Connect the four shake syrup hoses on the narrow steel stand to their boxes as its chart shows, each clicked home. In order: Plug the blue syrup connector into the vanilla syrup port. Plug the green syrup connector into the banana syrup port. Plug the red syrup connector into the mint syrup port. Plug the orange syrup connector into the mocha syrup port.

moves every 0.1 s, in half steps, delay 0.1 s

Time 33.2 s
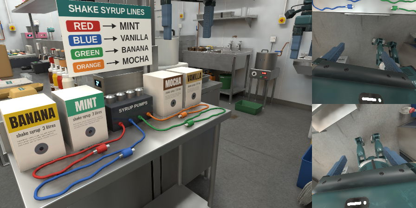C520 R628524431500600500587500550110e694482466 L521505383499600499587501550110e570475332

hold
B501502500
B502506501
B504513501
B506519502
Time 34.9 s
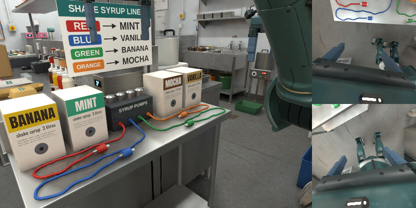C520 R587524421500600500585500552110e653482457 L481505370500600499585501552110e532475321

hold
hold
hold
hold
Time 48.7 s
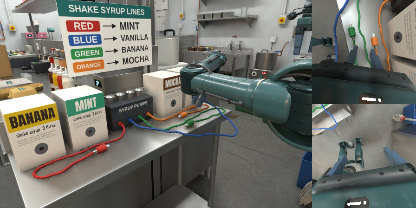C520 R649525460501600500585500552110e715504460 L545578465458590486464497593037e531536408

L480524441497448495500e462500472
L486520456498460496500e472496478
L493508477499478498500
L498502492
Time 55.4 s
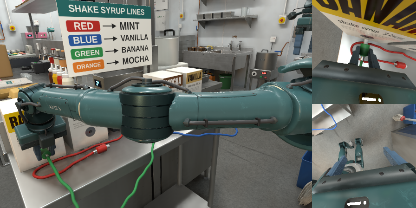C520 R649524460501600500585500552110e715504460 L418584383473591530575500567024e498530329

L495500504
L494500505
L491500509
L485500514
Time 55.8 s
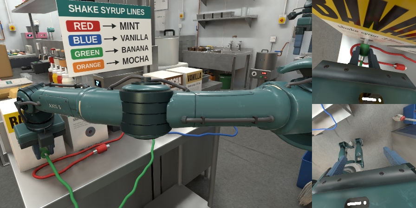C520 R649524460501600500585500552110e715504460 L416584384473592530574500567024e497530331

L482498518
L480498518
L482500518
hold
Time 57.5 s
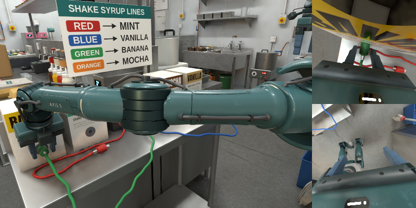C520 R649524460501600500585500552110e715504460 L415584386473591530574500567040e497530335

L521446488502512499500e506476466
L539436493504532498500
L554446507506550499500
L558466519506560499500
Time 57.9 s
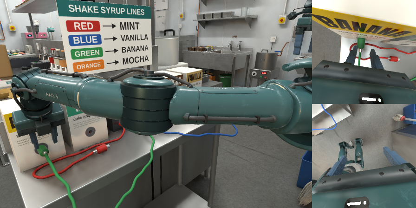C520 R649524460501600500585500552110e715504460 L419575384477591534581499558037e498527329

L558482528506564499500
L554498530506564499500
L551508529508564498500
L550516525509564500500
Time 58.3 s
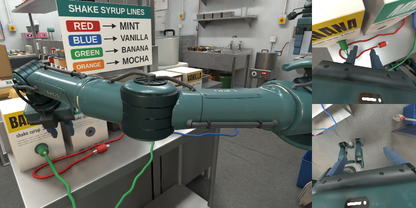C520 R649524460501600500585500552110e715504460 L431570389495589544599497516037e498527326

L546522522507564501500
L542528518507564501500
L539534517506564499500e496506546
L538538515506562499500e496510551
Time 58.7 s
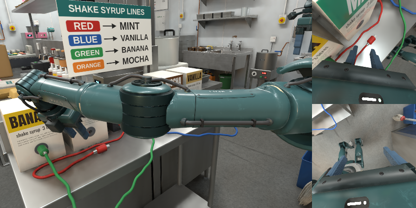C520 R649524460501600500585500552110e715504460 L442576394521587545593497463037e497530331

L536538514507560501500e494514556
L528534509505550502500
L520524506504536500500
L512512503502520499500
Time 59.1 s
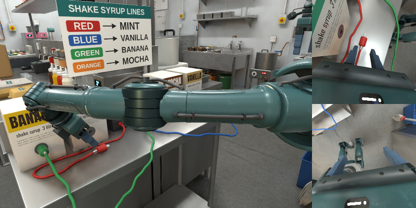C520 R649524460501600500585500552110e715504460 L449583397538585537571499429037e496532342

hold
L500500500
hold
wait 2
L503524516505502506500
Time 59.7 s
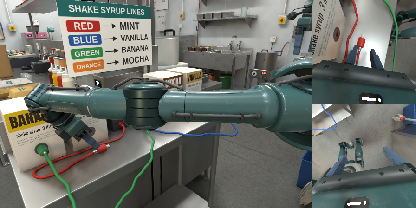C520 R649524460501600500585500552110e715504460 L450584397540585535567499425037e496533345

L506546531510504511500
L509548529507502510500
L512538521
L508522512
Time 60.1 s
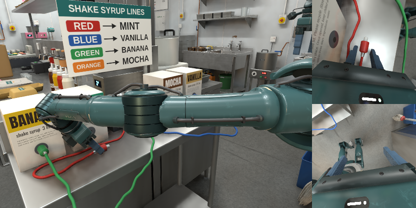C520 R649524460501600500585500552110e715504460 L452592402536585538565506424037e496536342

hold
hold
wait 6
L500500500500500500463
hold
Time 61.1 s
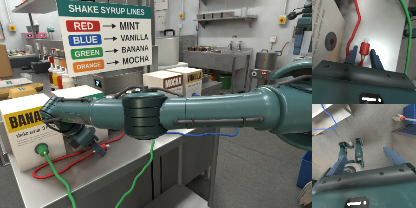C520 R649524460501600500585500552110e715504460 L453594403536585538565507424037e496537342

hold
hold
hold
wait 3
L498490501500488500500
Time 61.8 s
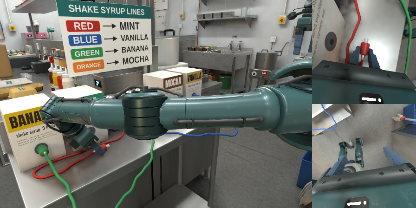C520 R649524460501600500585500552110e715504460 L453594403536585538565507424024e496537342

L496482502501472497500
L497474504501458497500
L495474504500448496500
Re502500499 L496476506500440496500e511484435
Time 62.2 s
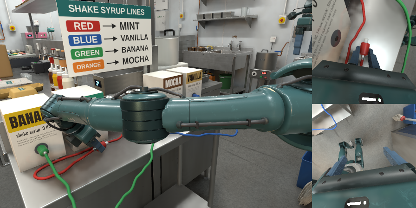C520 R649524460501600500585500552110e715504460 L452591404529585544578506438024e497535334

L496480506500438496500
L497486504500438496500
L497490504500438496500
L497492504500438496500
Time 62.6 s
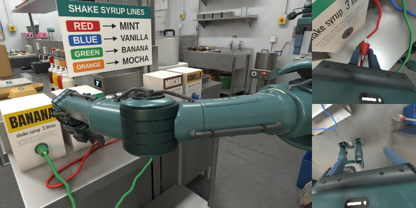C520 R649524460501600500585500552110e715504459 L451587405508584553597505478024e499533321

L499492503497438495500
L499496503497438495500
L499496503500438496500
L501498502500440496500
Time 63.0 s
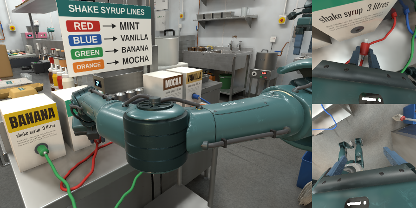C520 R649524460501600500585500552110e715504459 L451585406488584552598503518024e501533315

L500498500498442496500
L500500500498452496500
L500500500498466496500
L499500498499482498500
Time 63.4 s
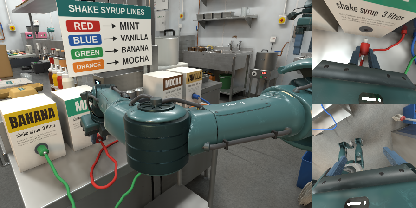C520 R649524460501600500585500552110e715504459 L450584406467584542580501560024e502533315

L500500500
hold
hold
L495494507
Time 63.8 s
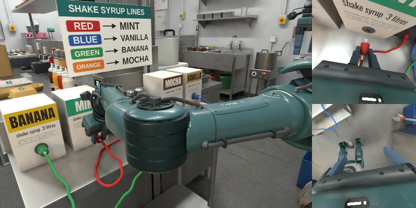C520 R649524460501600500585500552110e715504459 L450584406465585540575500567024e501533315

L487490515500498500500
L484492519e495486522
L485496516
L489496510
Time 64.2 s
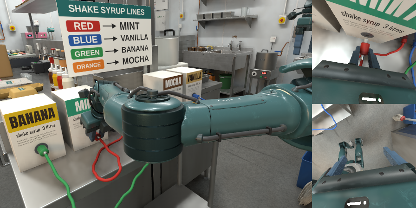C520 R649524460501600500585500552110e715504459 L448583409464585539574500567024e500532318

L494500505
L495500504
L495500507
L492500511
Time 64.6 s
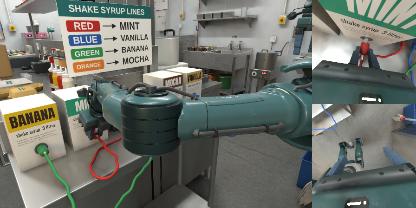C520 R649524460501600500585500552110e715504459 L446583410464585539574500567024e500531321

L487500515
L483500519
L481500520
L482502518
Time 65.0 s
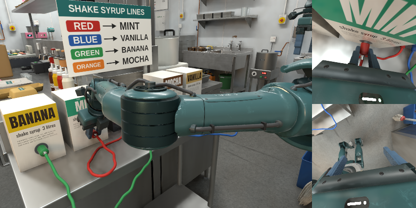C520 R649524460500600500585500552110e715504459 L445583412465585539574500567024e499530324

L490502511
L497500504
L503500496
L505500496
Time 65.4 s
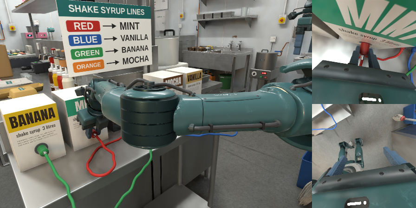C520 R649524460501600500585500552110e715504459 L444583413465585539574500567024e498530325

hold
hold
hold
L504500498499500498516
L502500499
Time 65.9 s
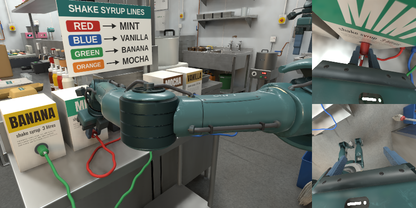C520 R649524460501600500585500552110e715504459 L444583413464585539574500567024e499530324

hold
hold
hold
hold
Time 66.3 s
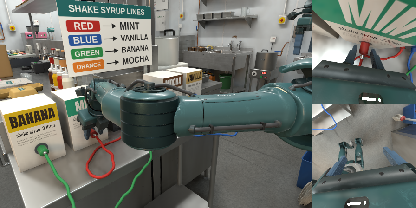C520 R649524460501600500585500552110e715504459 L445583412465585539574500567040e499530324

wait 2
L510476489500498500497
L524452482500496500500
L548442495501484497500
L570446517498472496500
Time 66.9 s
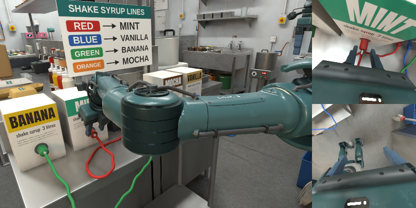C520 R649524460501600500585500552110e715504459 L448576410463585538572500569037e500530321

L582466545497462495500
L586486563497456495500e486468569
L587498571497454495500e487462593
L588500573497454495500e493462605
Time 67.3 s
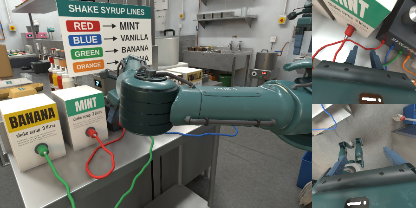C520 R649524460501600500585500552110e715504459 L465570420457586527549498587037e498526327

L588506573497452495500e500470615
L587510571498452496500e510474622
L589512570498454496500e519482624
L589516570498454496500e530486623
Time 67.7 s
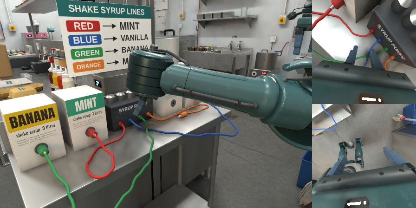C520 R649524460501600500585500552110e715504459 L484571435453588510516497599037e498519352

L587518571500456496500
L587520571500456496500
L589520570500456496500
L590520572498456496500e570516613
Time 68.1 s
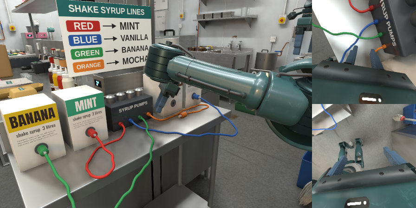C520 R649524460501600500585500552110e715504459 L504575450455589495483497599037e506518378

L590520572498456496500e580520608
L590520572500456496500e589524597
L587520571501458497500e599532590
L583518567501460497500e608532581
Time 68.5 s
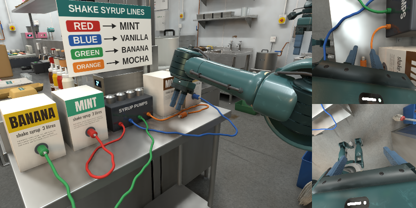C520 R649524460501600500585500552110e715504459 L523580466463591480452499587037e523523401

L571516555501468497500
L551510542502476499500
L525506524502488499500
L506502508
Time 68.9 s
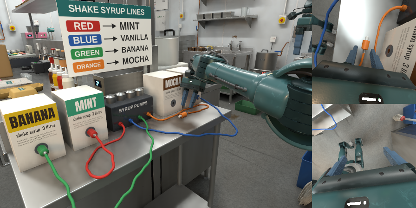C520 R649524460501600500585500552110e715504459 L537583476470591473433500575037e545529415

hold
hold
L488526494
L480550490499502503500
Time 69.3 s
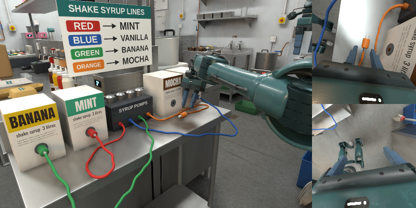C520 R649524460501600500585500552110e715504459 L537583476470592473434500575037e547530416

L476556487
L482542491
L490524494
hold
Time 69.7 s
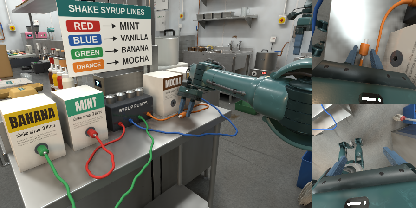C520 R649524460501600500585500552110e715504459 L533594474469591473434500575037e543535415

hold
L500500500
L500500500500500500463
hold
hold
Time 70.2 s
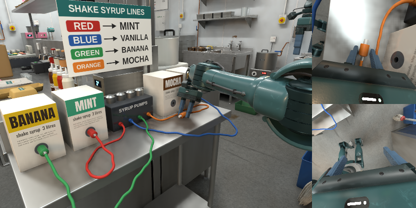C520 R649524460501600500585500552110e715504459 L533594474469591473434499575031e542535414

hold
hold
hold
L498492501500514500500
L498484501499528498500
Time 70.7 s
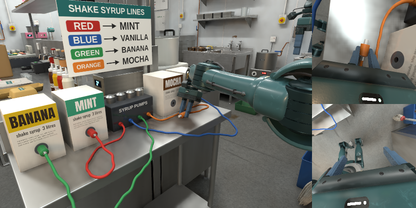C520 R649524460501600500585500552110e715504459 L533594474469591473434499575024e542535414

L497476504499542498500
L496474506500552500500e469464482
L496476506502558499500
L495480504501558497500
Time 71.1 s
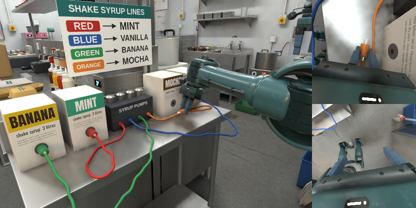C520 R649524460501600500585500552110e715504459 L532590475462591483459500591024e536530411

L494484505499560498500
L495486507499560498500
L496490506501560497500
L496492506501560497500e462486467
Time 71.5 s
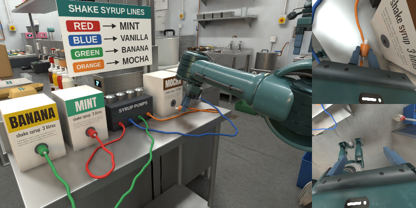C520 R649524460501600500585500552110e715504459 L531586476459591500502501600024e528526406

L496494506501560497500e464488466
L498496505501560497500
L497498504501558497500
L497498504502554499500e472494469
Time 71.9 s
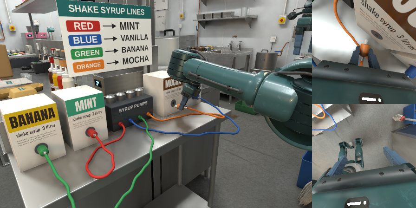C520 R649524460501600500585500552110e715504459 L530585477464592518546500589024e520524399

L499500503502544499500
L499498503500532500500
L499498503499518498500
hold
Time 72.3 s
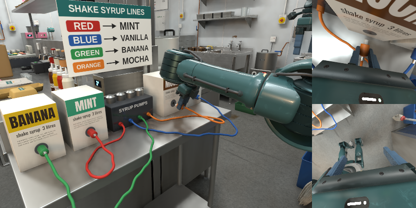C520 R649524460501600500585500552110e715504459 L530584478472591529572500569024e516523393

L500500500
hold
hold
L495496504501500502500
L490492511
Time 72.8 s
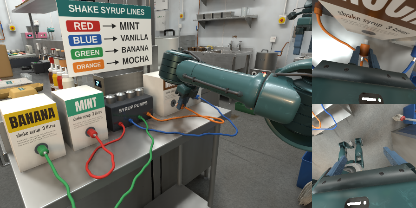C520 R649524460501600500585500552110e715504459 L530584478473592530574500567024e515523393

L489494514
L492498511
L493500508
L494500505
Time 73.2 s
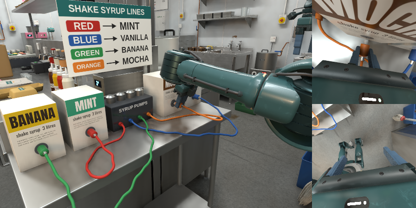C520 R649524460501600500585500552110e715504459 L528583481473591530574500567024e516524394

L495500504
L496500506
L492500511
L485500516
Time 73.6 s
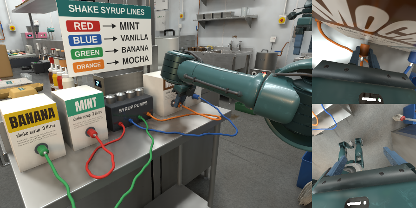C520 R649524460501600500585500552110e715504459 L527583482473592530574500567024e517524395

L483500519
L481500520
L482500518
hold
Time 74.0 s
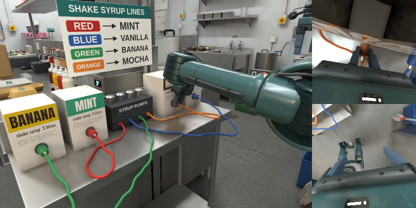C520 R649524459500600500585500552110e715504459 L525583484473592528574501567024e518525396

L495500504
L501500497504500503500
L503500496
L503500496
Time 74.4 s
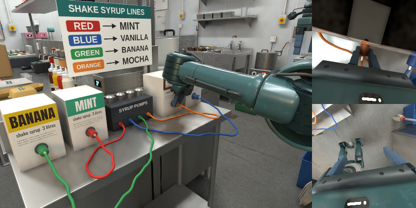C520 R649524460501600500585500552110e715504459 L525583484473592529574501567024e517525396

hold
hold
L501500497499500498516
L502500499
